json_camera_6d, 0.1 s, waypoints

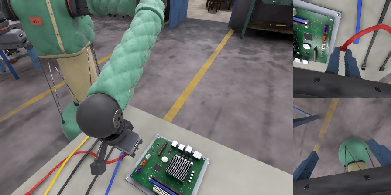R -454 -112 603, 3 77 64, -99 10 -7, 110. L -54 154 501, 18 57 80, -86 -30 41, 13. Camera 505, -3 -77 -64
{"right": {"position": [-0.454, -0.112, 0.603], "rotation": [0.119, 0.635, -0.763, -0.992, 0.099, -0.072], "gripper": 0.110}, "left": {"position": [-0.054, 0.154, 0.501], "rotation": [-0.478, 0.763, -0.434, -0.859, -0.303, 0.413], "gripper": 0.013}}

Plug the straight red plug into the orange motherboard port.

{"right": {"position": [-0.454, -0.112, 0.603], "rotation": [0.119, 0.634, -0.764, -0.992, 0.099, -0.072], "gripper": 0.110}, "left": {"position": [-0.046, 0.150, 0.497], "rotation": [-0.304, 0.729, -0.614, -0.949, -0.177, 0.260], "gripper": 0.000}}
